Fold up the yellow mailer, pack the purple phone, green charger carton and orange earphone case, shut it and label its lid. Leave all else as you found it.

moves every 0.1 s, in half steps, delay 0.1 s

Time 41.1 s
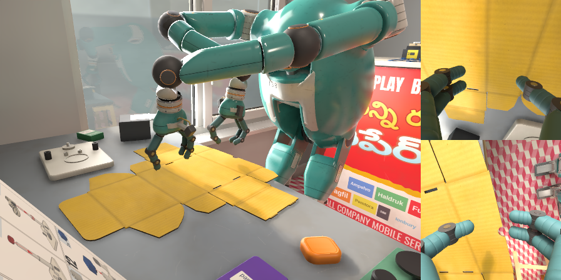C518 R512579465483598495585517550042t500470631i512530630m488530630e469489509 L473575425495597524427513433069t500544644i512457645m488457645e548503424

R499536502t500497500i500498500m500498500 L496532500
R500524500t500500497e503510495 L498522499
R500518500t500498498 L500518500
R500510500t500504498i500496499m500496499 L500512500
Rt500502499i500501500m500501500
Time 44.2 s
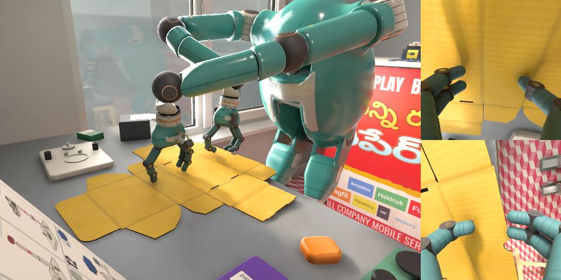C518 R508581462487598487585518550039t500471629i512528630m488528631e466490515 L471580425493597522426510433072t500547644i512457645m488457645e545505430

R497494498482496487500
R497496498477494484500e479500555 Lt500500501
R497496498471494483500
R497496498469494482500 Lt500499501
R497498498470494480500 Lt500499500
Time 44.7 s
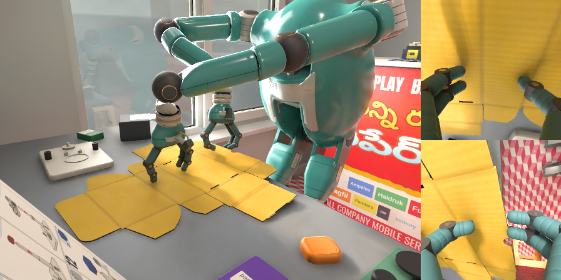C518 R508579461501594465585518550040t500471629i512528630m488528631e460492532 L471580424493597522426510433071t500546644i512457645m488457645e545505430

R497500498472490481500 Lt500498500
R498502496475484483500
R499504495481478484500e496490530
R499504495486472487500 Lt500497501
R500502493492468493500
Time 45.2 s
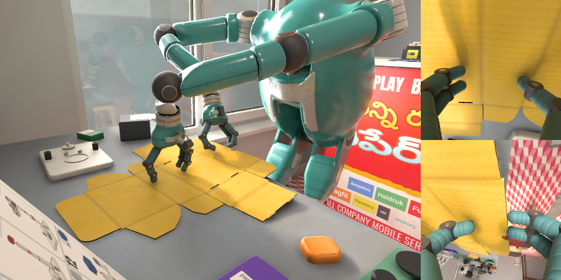C518 R507578460521582447579517558040t500471629i512528630m488528631e458492543 L471580424493597522426510433071t500546644i512457645m488457645e545505431

R500504493499466497500m500498499
R501502494501466498500e513418417 Lt500496500
R501500494500468500500i500499500m500499500
R500500493500468500500m500501500
R494498490501468503500i500498500e575402356
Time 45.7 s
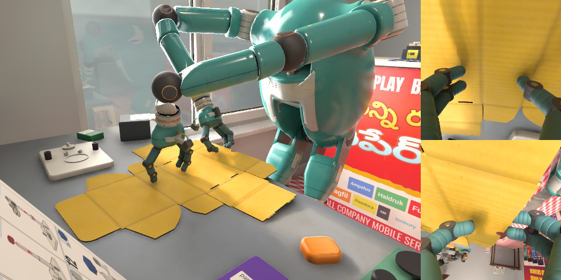C518 R509579459539580454558517579039t500471629i512529631m488526630e465470519 L471580424493597522426510433070t500545644i512457645m488457645e545505431

R493496489501466503500i500498500e559446407 Lt500496501e501506498
R500500493502466501500e535482448 Lt500495501
R499500497502472501500i500496499m500499500 Le499504509
Lt500494500
Rm500499501
